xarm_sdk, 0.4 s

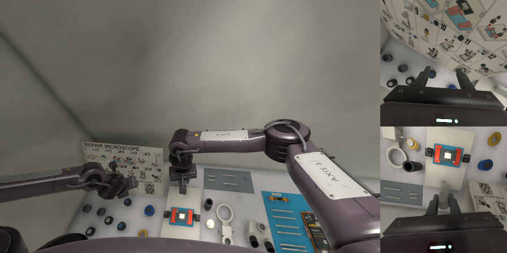R 374 60 186, -2 -1 -100, -23 97 0, 24. L 340 323 154, 31 15 -94, 42 -91 0, 66. Base. Head 5 48. Camera 135 10 836, 67 6 -74, 9 -100 0
right.set_servo_cartesian([373.9, 59.9, 185.8, -179.9, -1.0, -166.8])
right.set_gripper_position(189)
left.set_servo_cartesian([340.2, 323.1, 153.8, -179.7, -20.0, 24.9])
left.set_gripper_position(508)
base.move(0.0, 0.0, 0.0)
head.move(5.0, 47.6)

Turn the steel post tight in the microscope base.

right.set_servo_cartesian([374.1, 60.0, 186.1, -179.8, -0.8, -166.1])
right.set_gripper_position(290)
left.set_servo_cartesian([340.2, 322.9, 153.8, -179.7, -20.0, 24.9])
base.move(0.0, -0.1, 0.0)
